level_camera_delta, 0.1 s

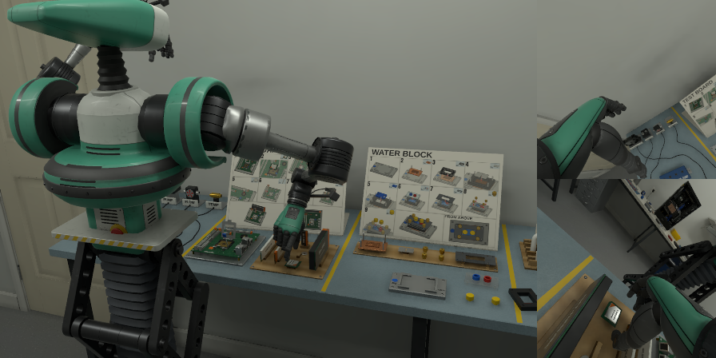R 33 682 1275, -13 99 5, -36 0 -93, 44, tips 15 6 122, 16 85 120, 6 44 75, -10 40 66, -21 39 60. L -360 134 1641, 0 100 0, -33 0 -94, 96, tips 15 12 123, 21 -106 124, 4 -106 125, -13 -107 122, -28 -104 102. Base. Camera 735, -2 33 94, 100 5 0

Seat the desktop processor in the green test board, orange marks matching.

R500515499501500500486t501510485i501491487m500500500r500500500l501499500 L500500500 B500500500
